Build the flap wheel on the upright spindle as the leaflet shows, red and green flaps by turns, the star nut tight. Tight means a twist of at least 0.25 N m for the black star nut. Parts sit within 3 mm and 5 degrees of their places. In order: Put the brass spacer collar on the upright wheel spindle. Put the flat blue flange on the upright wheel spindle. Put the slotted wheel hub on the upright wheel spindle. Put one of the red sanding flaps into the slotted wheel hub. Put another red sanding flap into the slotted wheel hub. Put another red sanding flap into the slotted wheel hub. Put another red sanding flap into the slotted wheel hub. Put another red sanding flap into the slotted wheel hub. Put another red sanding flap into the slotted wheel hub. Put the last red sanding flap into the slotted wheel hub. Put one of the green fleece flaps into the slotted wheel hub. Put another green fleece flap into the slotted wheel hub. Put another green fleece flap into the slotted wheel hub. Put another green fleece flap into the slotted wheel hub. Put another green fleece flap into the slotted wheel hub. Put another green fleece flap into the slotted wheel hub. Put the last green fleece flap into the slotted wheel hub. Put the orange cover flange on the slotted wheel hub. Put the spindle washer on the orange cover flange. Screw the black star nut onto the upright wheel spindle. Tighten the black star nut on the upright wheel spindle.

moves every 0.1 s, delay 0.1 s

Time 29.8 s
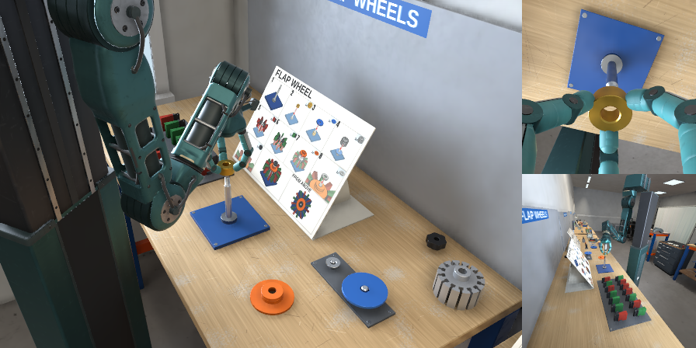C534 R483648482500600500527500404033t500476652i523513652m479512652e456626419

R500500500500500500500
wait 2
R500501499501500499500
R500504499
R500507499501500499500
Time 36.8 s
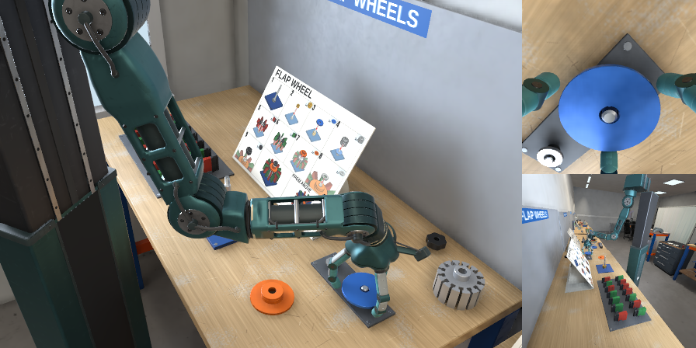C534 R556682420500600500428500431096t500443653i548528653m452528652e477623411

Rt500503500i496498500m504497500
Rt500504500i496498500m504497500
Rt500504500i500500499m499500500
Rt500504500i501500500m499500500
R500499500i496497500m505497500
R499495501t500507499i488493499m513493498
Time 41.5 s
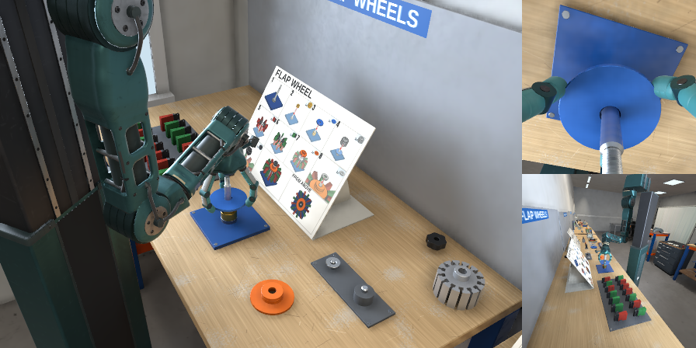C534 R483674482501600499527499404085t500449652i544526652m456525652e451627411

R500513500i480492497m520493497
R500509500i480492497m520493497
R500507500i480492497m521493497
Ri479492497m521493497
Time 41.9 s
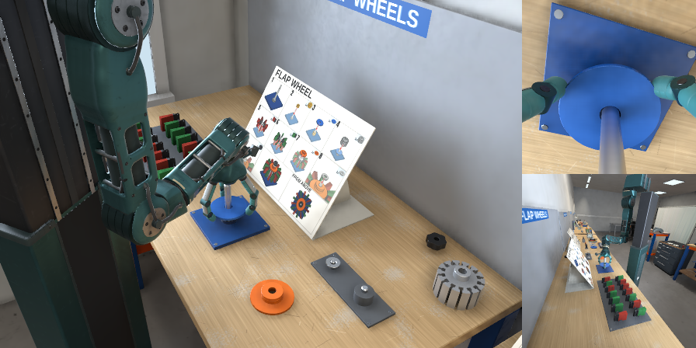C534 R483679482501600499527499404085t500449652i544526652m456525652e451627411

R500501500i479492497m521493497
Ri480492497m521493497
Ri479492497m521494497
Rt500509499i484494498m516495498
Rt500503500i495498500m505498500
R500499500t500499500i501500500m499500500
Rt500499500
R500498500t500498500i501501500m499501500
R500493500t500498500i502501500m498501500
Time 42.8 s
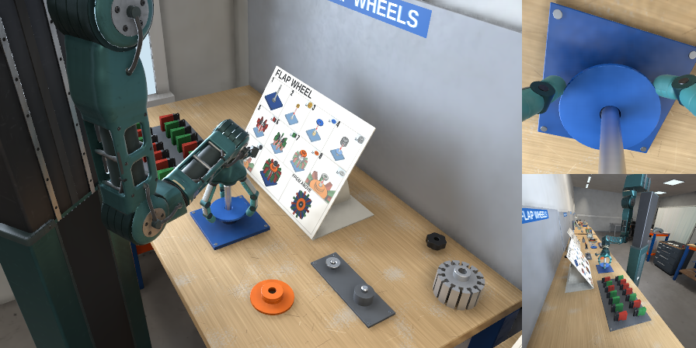C534 R483680482501600500527499404089t500448652i546527653m455526653e450627410

R500488500t500494500i505503500m495503500
R500483500m495503500
R500481500i503501500
R500486500t500499500
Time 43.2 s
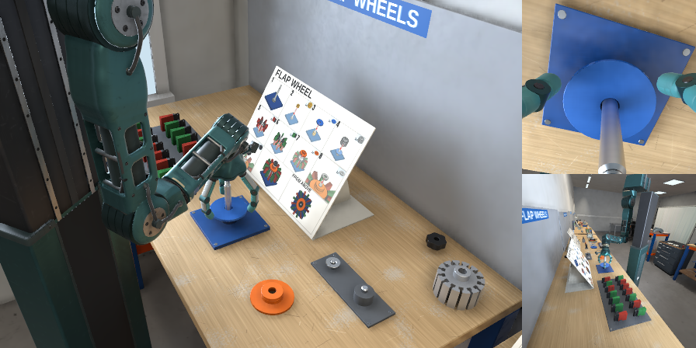C534 R483675482501600500527499404098t500442652i550529653m451528653e451627411

hold
hold
hold
R500496501t500506500i495497500m505497500
R500489501t500512500i491495500m509495500
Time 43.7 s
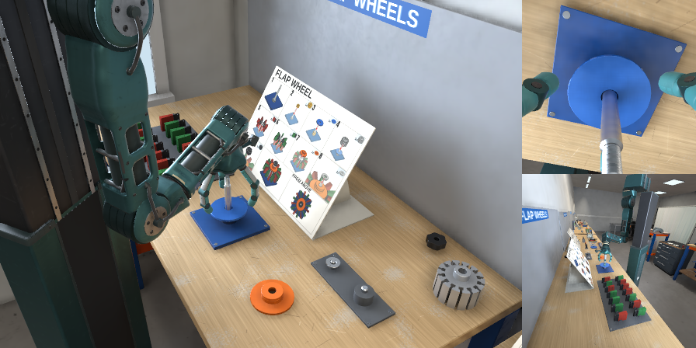C534 R483672482501600500527499404100t500442652i551529653m450529653e451627411

R500476500t500511500i490494500m510494500
R500464499t500511500i490494500m510494500
R503455499t500511500i490494500m510494500
R507453497500502500500t500511500i490494500m510494500
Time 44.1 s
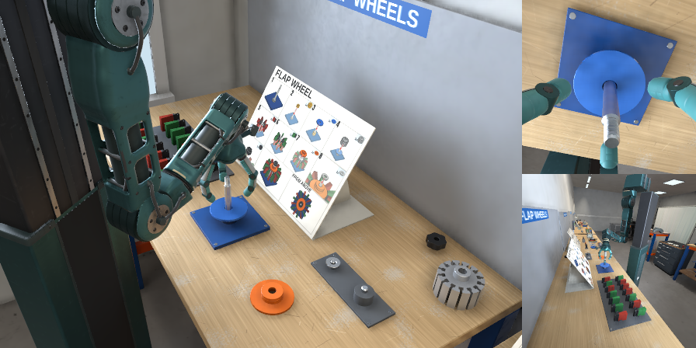C534 R483663482501600500527500404076t500454652i540523653m460523653e452627413

R519458492500505500500t500503499i496498499m504498499
R531468485499508500500t500507498i490494497m510494497
R544481479499511500500t500501500i499500500m501500500
R551492475499513500500t500505500i494497499m505497499
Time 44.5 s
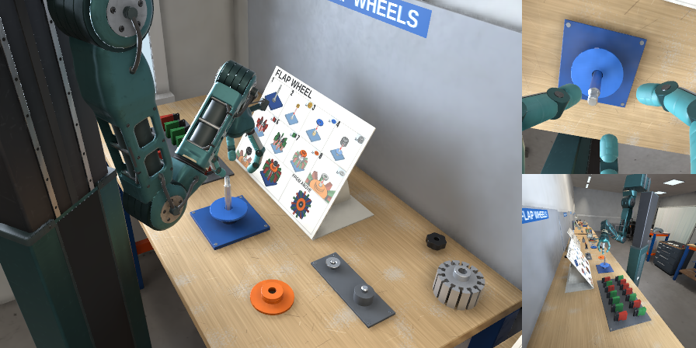C534 R490646479502600500521500402055t500464652i531518652m469518652e458626420

R555498473499514500500t500499501i501501501m499501501
R556500473500515500500t500503499i496497499m504497499
R556500474500515500500t500499501i502501501m498501501
R556500474499515500500
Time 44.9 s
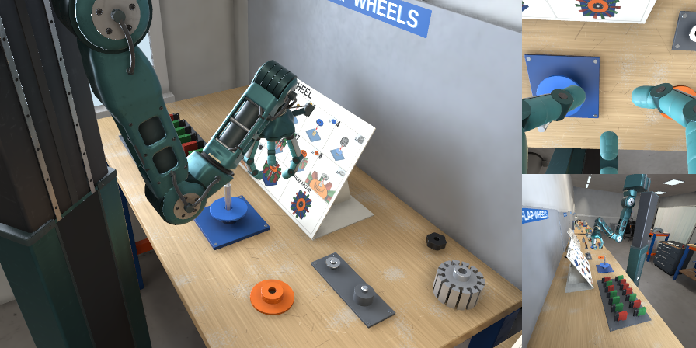C534 R512643468501600500501500400049t500467652i528516652m472516651e467625422

R556501474499515499500t500498501
R556501474500514499500
R556500473500514499500
R556500473500515499500
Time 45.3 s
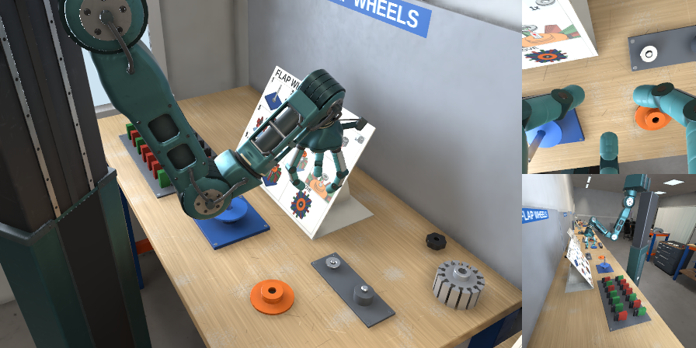C534 R536644458500600500480500402052t500466653i529517652m470517652e480621422

R556500474500515499500
R556500474499514499500
R556500473499514499500
R555500474500515499500
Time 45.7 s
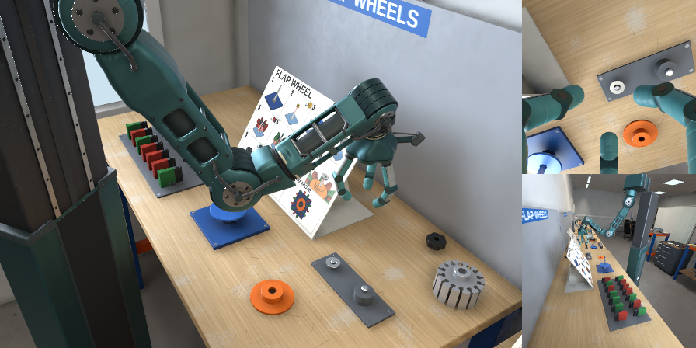C534 R559643447500600500460500408052t500465653i530517652m470517652e494615420

R555500474500515499500
R555500474500514499500
R556500474500514499500
R555500475500514499500
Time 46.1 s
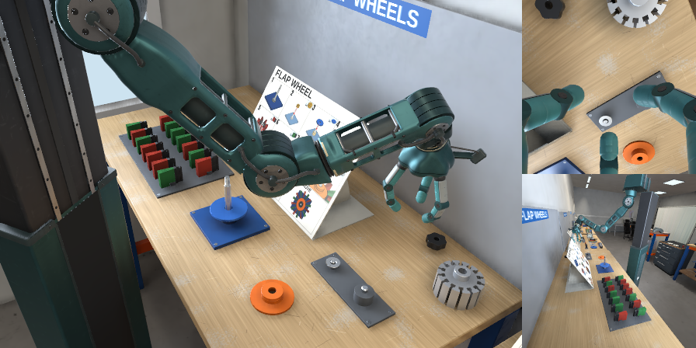C534 R582643437499600500442499419052t500465653i530517652m470517652e509604417

R549500477500513499500
R540500481500511498500
R526500488499507498500
R513500495
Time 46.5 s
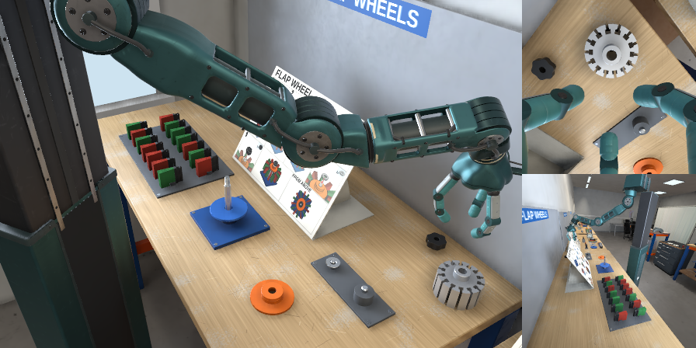C534 R602643427499600500428499431052t500465653i530517652m470517652e524587414

R505500499500501499500
hold
hold
hold
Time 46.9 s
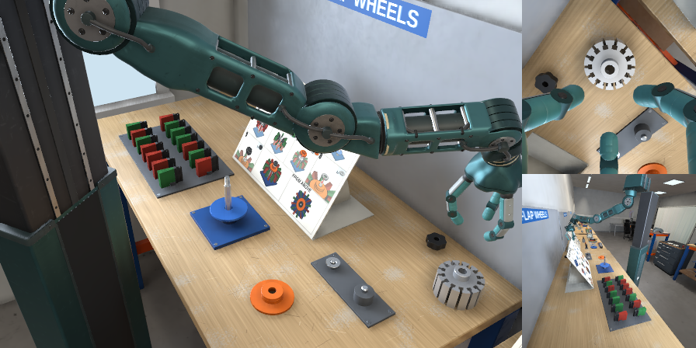C534 R606643426500600500426500433052t500465653i530517652m470517652e527582413

R500501500
hold
R500504500e499504500
R500511500e499511500
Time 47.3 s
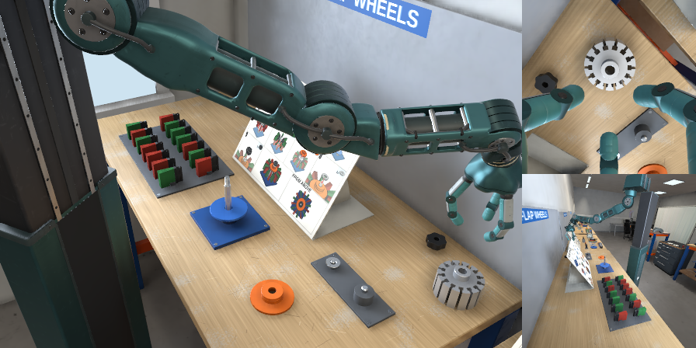C534 R606643426500600500426500433052t500465653i530517652m470517652e527582413

R500519500e500519500
R500525500e500523501
R500529500e500523500
R500526500e500522500
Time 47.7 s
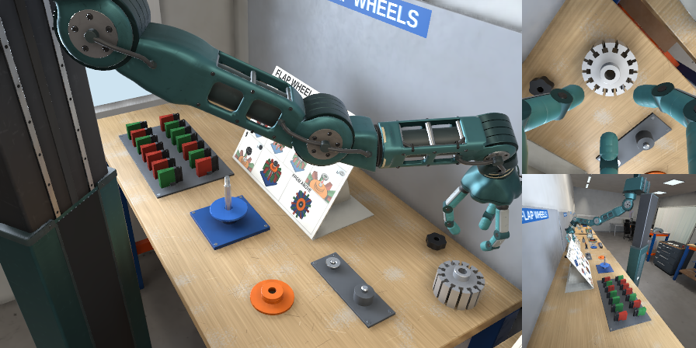C534 R606651426500600500426500433052t500465653i530517652m470517652e527589413

R500523500e500522500
R500521500e500523500
R500522500e500523500
R500523500e500523500
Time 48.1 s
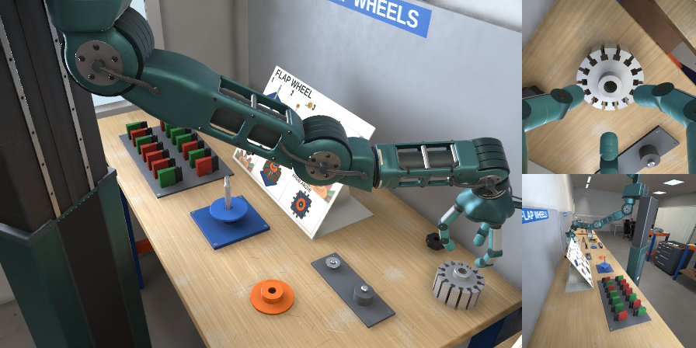C534 R606661426500600500426500433052t500465653i530517652m470517652e527598413

R500521500e499523500
R500515500e499523500
R500507500
hold
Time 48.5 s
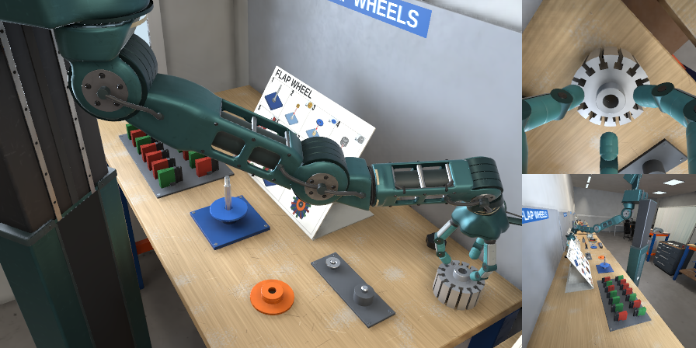C534 R606670426500600500426500433052t500465653i530517652m470517652e527608413

hold
hold
hold
R499506499t500506500i496498500m504498500
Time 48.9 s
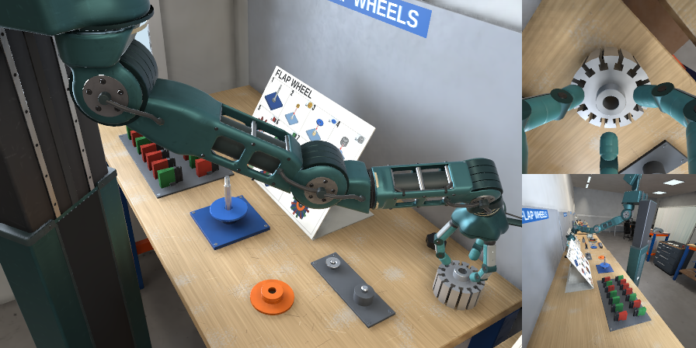C534 R606670426500600500426500433052t500465653i530517652m470517652e527608413

R499511499
R499513499t500506500i496498500m504498500
R500511499t500506500i496498500m504498500
R500507500t500505500i496498500m504498500
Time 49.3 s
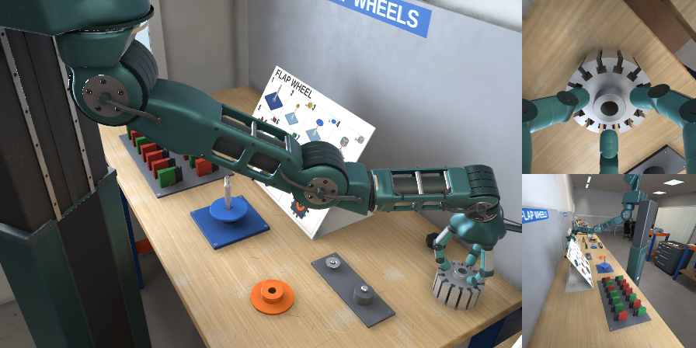C534 R606673426500600500426500433043t500471653i526515652m474515652e527608413

R500504500t500505500i496498500m504498500
Rt500505500i496498500m504498500
Rt500505500i496498500m504498500
Rt500501500i496498500m504498500
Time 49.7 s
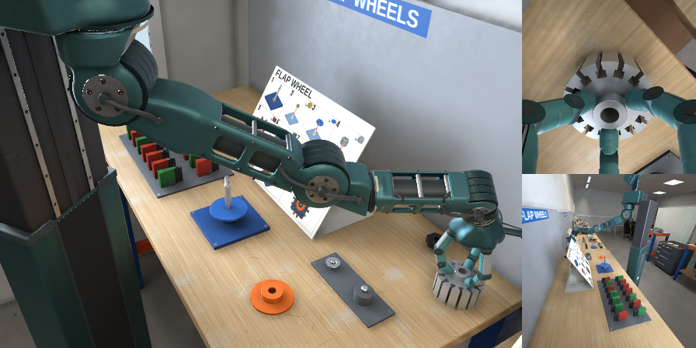C534 R606675426500600500426500433032t500477653i522513652m478513652e527608413

Rt500500499i499500500m504498500
Rt500506498i494497498m505497498
Rt500517493i483490491m516491491
Rt500525488i473484483m526485484
R499498500t500526486i471483480m528484481e499498501
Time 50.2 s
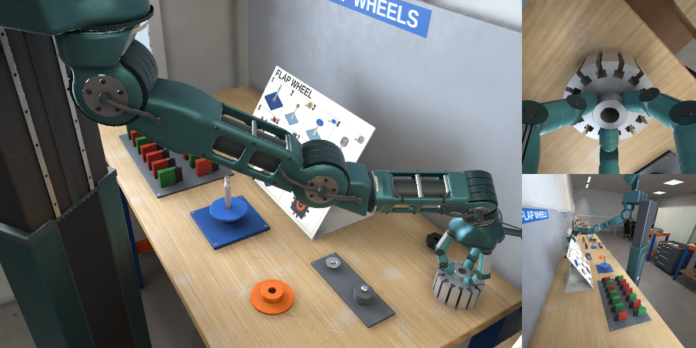C534 R606675426500600500426500433026t500479653i519511652m481511652e527608413

R499491499e499492501
R500483500e500484501
R501473500e500480501
R500466500e499480501
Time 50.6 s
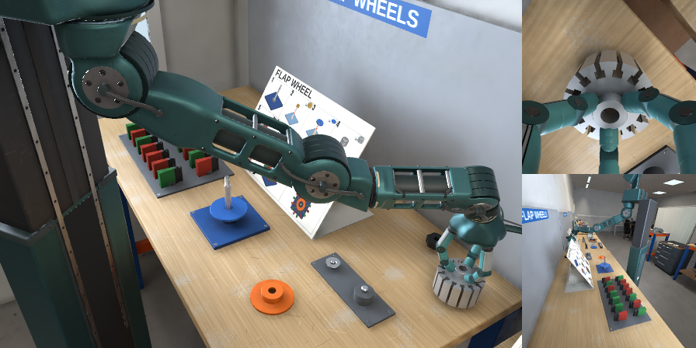C534 R606672425500600500426500433025t500480652i519511652m482510652e527605413

R499468500e499480501
R500473500e500478501
R500476500e500478501
R501477500e500478501
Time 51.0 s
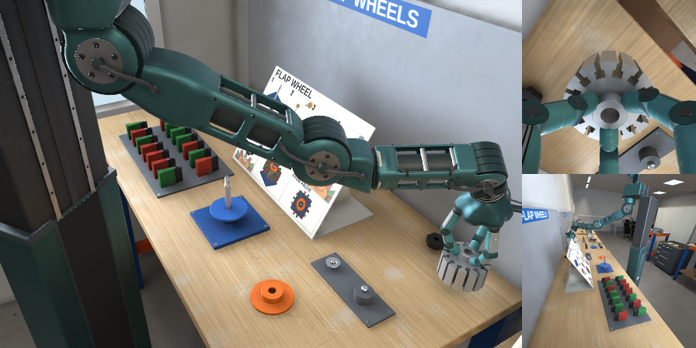C534 R606661425500600500426500433025t500480652i519511652m482510652e527597413

R500477500e500479501
R499476500e500479501
R499476500e500479501
R499477500e500479501
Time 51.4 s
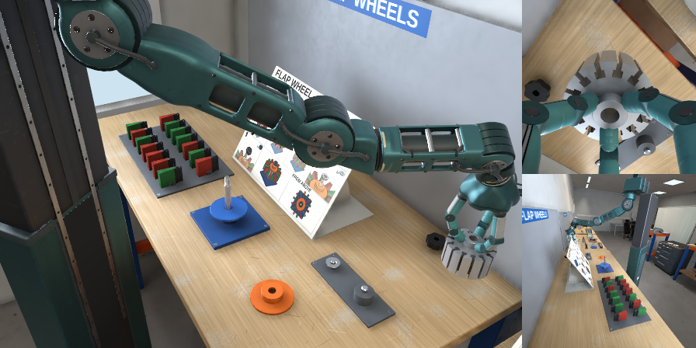C534 R606652425500600500426500433025t500480652i519511652m482510652e527588413

R500477500e500479501
R500478500e500480501
R500479500e500480501
R499479500e500480501
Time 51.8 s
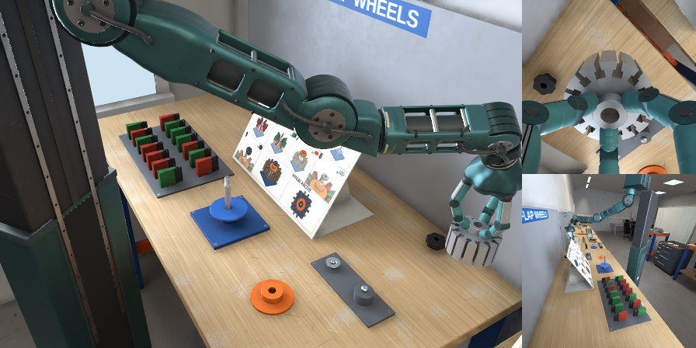C534 R606644425500600500426500433025t500480652i519511652m482510652e527580413

R499481500e500479501
R499488500e500482500
Re501490500
hold
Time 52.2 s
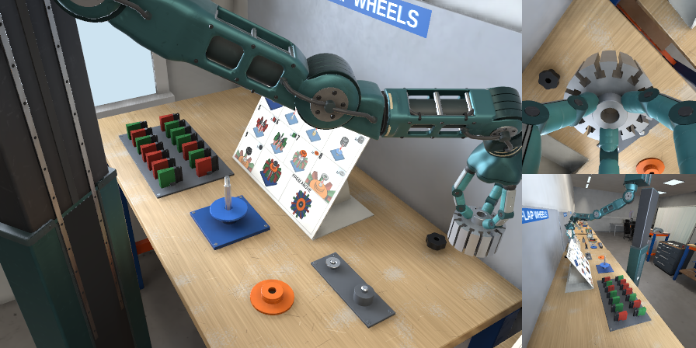C534 R606638426500600500426500433025t500480652i519511652m482510652e527571413

hold
hold
Ri472482481m527483481
R498496500i472482481m527483481
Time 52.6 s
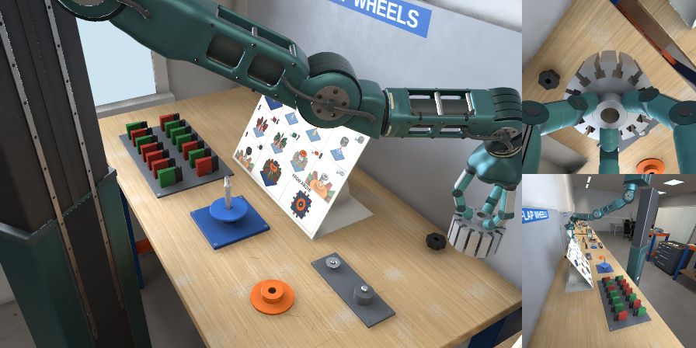C534 R606639426500600500426500433025t500480652i519511652m482510652e527571413

R495496502i472482481m527483481
R487496506500498500500i472482481m527483481
R475496512500495500500i472482481m527483481
R462496518499492500500i472482481m527483481
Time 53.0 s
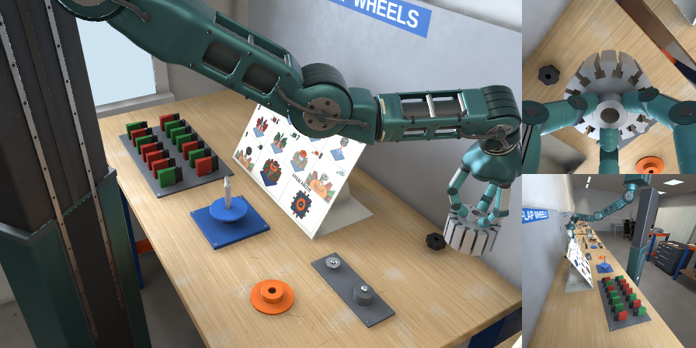C534 R603638427500600500427500431025t500480652i519511652m482510652e525575414

R451497523499490500500i472482481m527483481
R446495526500488500500i472482481m527483481
R444496527501488500500i472482481m527483481
R445496527500488500500i472482481m527483481
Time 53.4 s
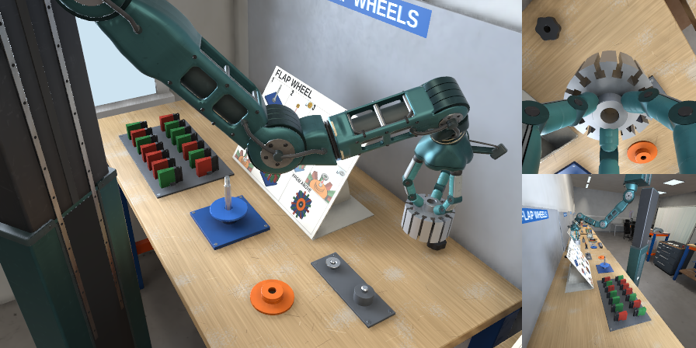C534 R583638436501600499438500421025t500480652i519511652m482510652e509594417

R445498527500488501500i472482481m527483481
R446498527500488501500i473482481m527483481
R445498527500488501500i473482481m527483481
R444497527500488501500i473482481m527483481
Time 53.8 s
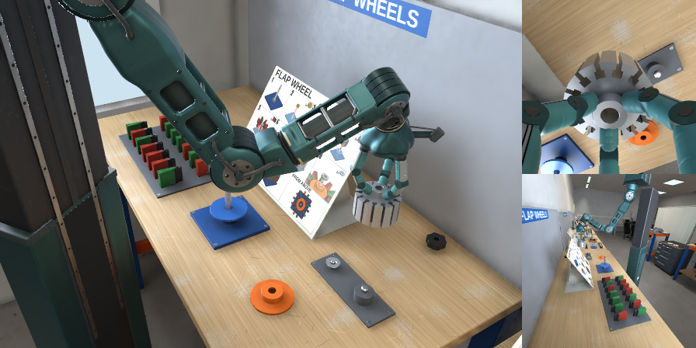C534 R560638447501600499452500412025t500480652i519511652m482510652e493605420

R444497527501488501500i473482481m527483481
R445498527501488500500i473482481m527483481
R445498527500488500500i473482481m527483481
R445498527500488501500i473482481m527483481
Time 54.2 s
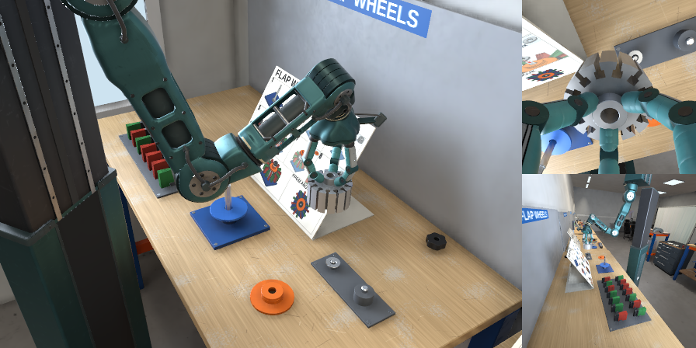C534 R536638457501600500468500405025t500480652i519511652m482510652e478611421

R445498527500488501500i473482481m527483481
R445498527500488501500i473482481m527483481
R445498527501488501500i473482481m527483481
R445498527501489501500i473482481m527483481
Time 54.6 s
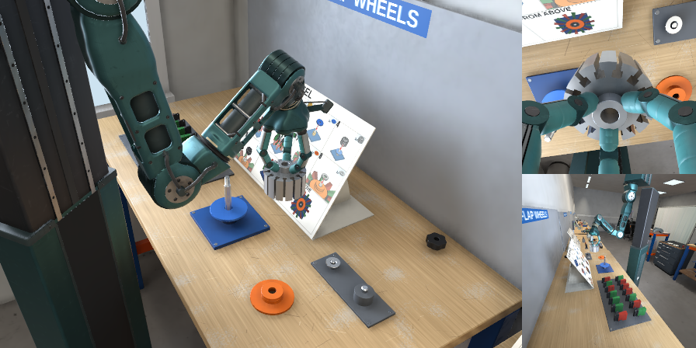C534 R513638468501600499485499401025t500480652i519511652m482510652e465615420

R445498527500489500500i473482481m527483481
R448498525500489500500i473482481m527483481
R455498522501490501500i473482481m527483481
R466498517501493501500i473482481m527483481
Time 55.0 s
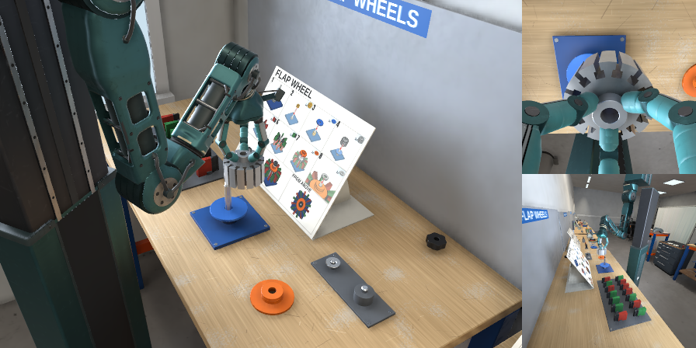C534 R491638478501600499501499400025t500480652i519511652m482510652e456616418

R480498510501496501500i473482481m527483481
R491498504501498501500i473482481m527483481
Ri473482481m527483481
Ri473482481m527483481
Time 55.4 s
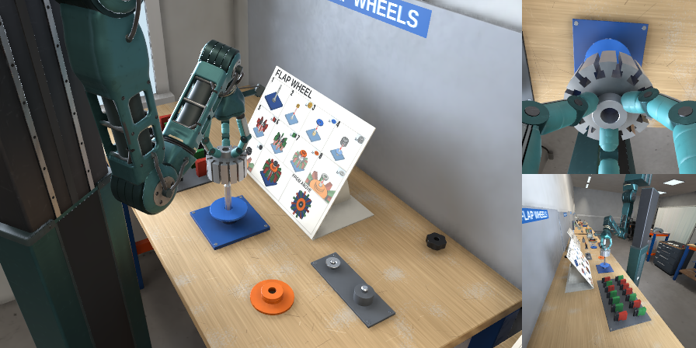C534 R483638482500600500506500400025t500480652i519511652m482510652e455616417

R501498500500500500500i473482481m527483481
Ri473482481m527482481
R500499501i473481481m527482481
R500501501501500500500i473481481m527482481
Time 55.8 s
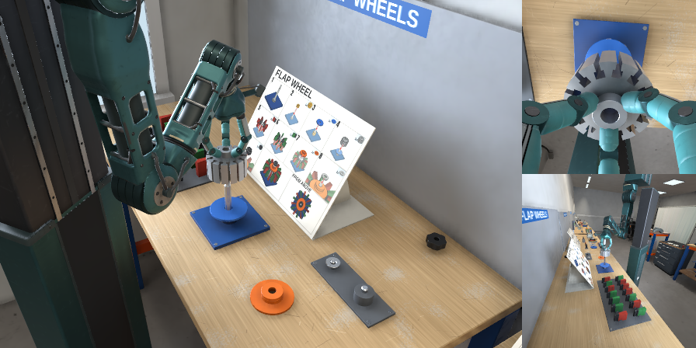C534 R484638482500600500506500400025t500480652i519511652m482510652e455616417

R499504501i473481481m527482481
R499506499i473481481m527482481
R500507499i473481481m527482481
R500508499i473481481m527482481
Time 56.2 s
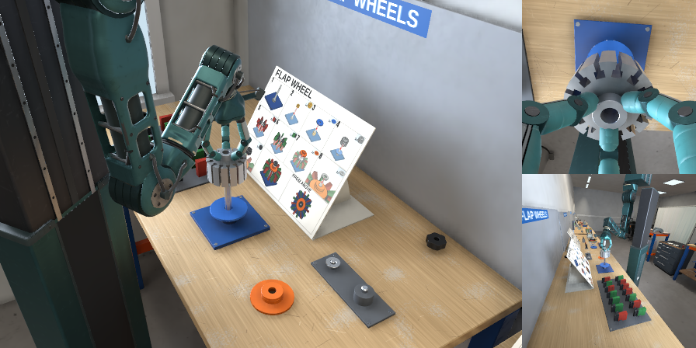C534 R483641482500600501506501400025t500480652i519511652m482510652e454616416

R500509500i473481481m527482481
R499509500i473481481m527482481
R500508500i473481481m527482481
R500508499i473481481m527482481
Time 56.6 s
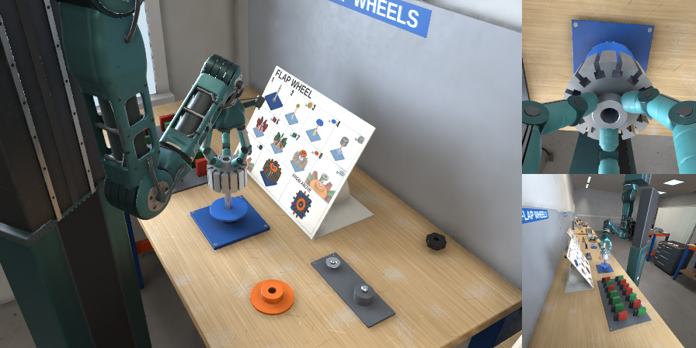C534 R483645482500600501506501400025t500480652i519511652m482510652e453616414

R500508500i473481481m527482481
R499509499i473481481m527482481
R500512500i473481481m527482481
R500519500i473481481m527482481
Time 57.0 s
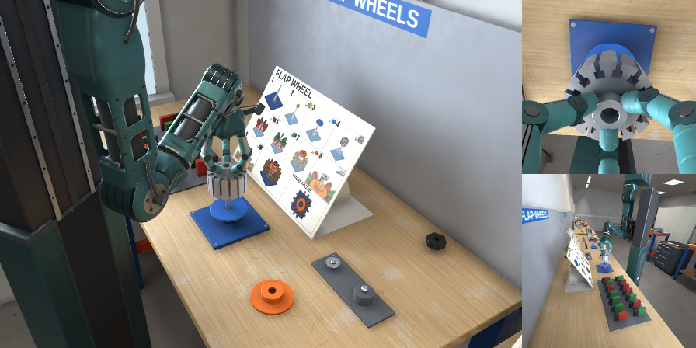C534 R483650482500600501506501400025t500480652i519511652m482510652e452616412

R500523500i473481481m527482481
R500522500501500499500i473481481m527482481
R500518500i473481481m527482481
R500512500i473481481m527482481
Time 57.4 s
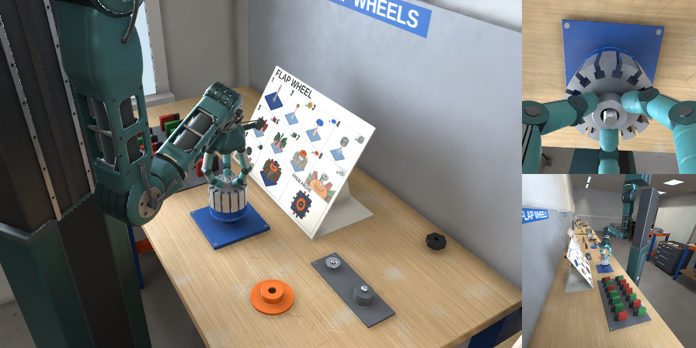C534 R483660482500600501506501400025t500480652i519511652m482511652e450616410

R500508500i473481481m527482481
R500505501i473481481m527482481
R500503501i473481481m527482481
Ri473481481m527482481
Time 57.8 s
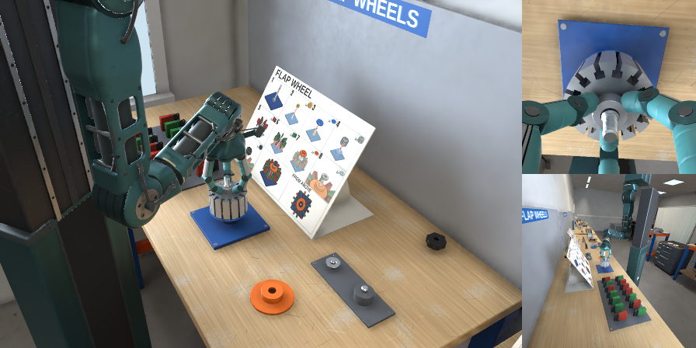C534 R483664482501600501506501400025t500480652i519511652m482511652e449616408

Ri473481481m527482481
Ri473481481m527482481
Ri473481481m527482481
R500500500t500514494i484489491m516489491
Rt500501500i498499500m502499500
R500499501t500499500i501500500m499500500
R500498501t500499500i501501500m499501500
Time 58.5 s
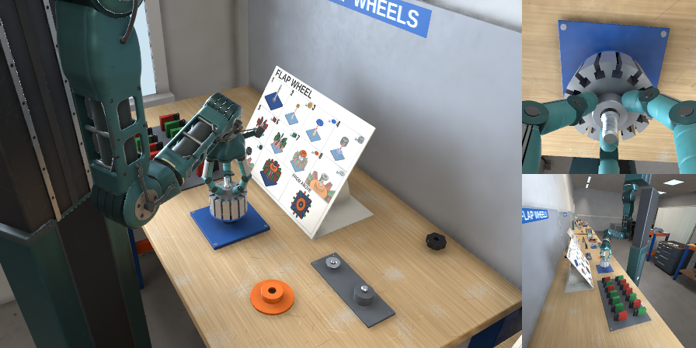C534 R483664482501600502506502400028t500479653i520511653m481511652e449616408

R500496500t500498499i501501499m499501499
R500492500t500498499i501501499m499501499
R500485499t500494500i504502500m496502500
R501476498m496503500
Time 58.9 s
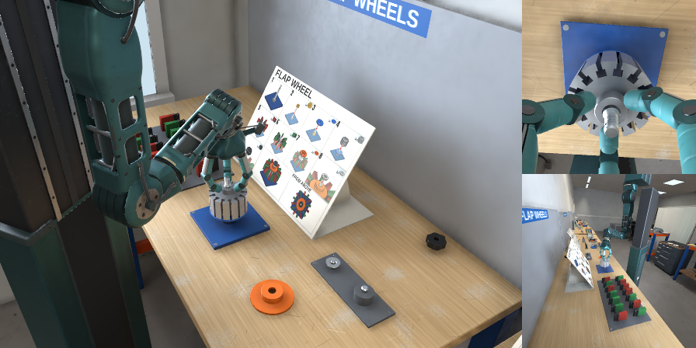C534 R483661482501600502506502400032t500477652i522513652m478512652e449616409

R504471496499498501500i502501500m498501500
R511473491499494501500m499500500
R520481482499489500500t500499500
R530491472499484500500
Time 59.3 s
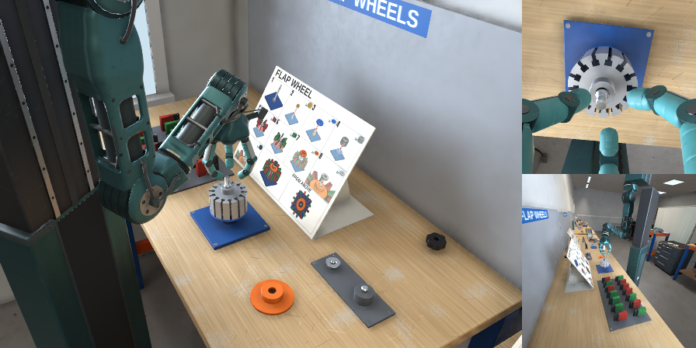C534 R486650480500600501512501401040t500472653i524514652m475514652e451616411

R537500465499481500500
R539507461499480501500
R536514461499480500500
R531523466499482500500
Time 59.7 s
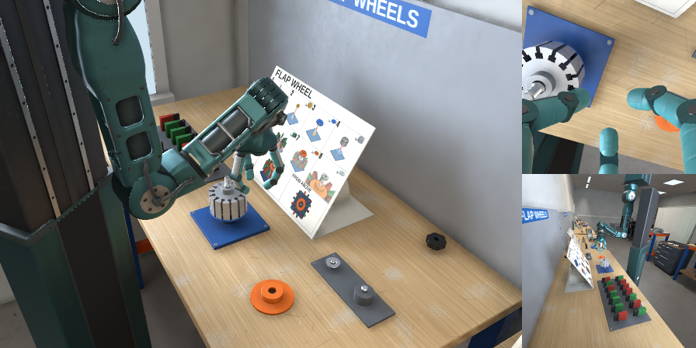C534 R502651465500600501538501407040t500472653i524514652m475514652e455616415

R523526474498487500500
R513521485498493500500
R505513493499496500500
hold
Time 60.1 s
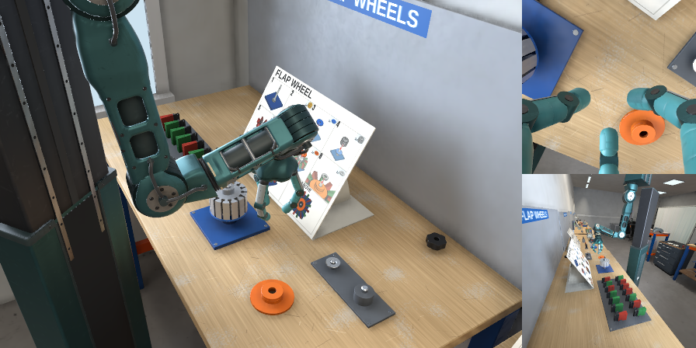C534 R510660456499600500552500415040t500472653i524514652m475514652e460615416

hold
R500500500
hold
B498500498
B491500490
